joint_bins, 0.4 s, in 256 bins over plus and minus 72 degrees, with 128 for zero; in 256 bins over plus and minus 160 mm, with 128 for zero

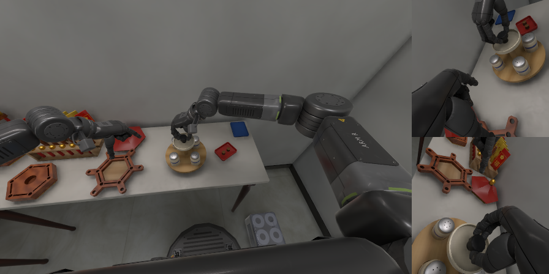R joints 81 22 -92 91 79 -48 3, 475 48 168, 0 0 -100, 39 92 0, 24, tips 14 27 124, 24 67 125, 7 66 125, -10 40 60, -21 39 54. L joints 81 73 -88 117 83 -47 2, 425 259 203, 0 0 -100, -74 67 0, 72, tips 15 12 123, 16 -106 124, 7 -44 74, -10 -40 66, -22 -39 60. Torso joints 347. Base. Head -6 50. Camera 73 -6 653, 63 -7 -78, -10 -99 0

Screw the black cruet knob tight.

126 122 128 142 77 97 221 25 128 128 128 128 127 128 127 127 127 128 129 127 128 129 127 128 128 128 128 128 128 128 191 128 128 128 128 128 128 128 128 128 128 128 128 128 128 128 128 128 128 128 128 128
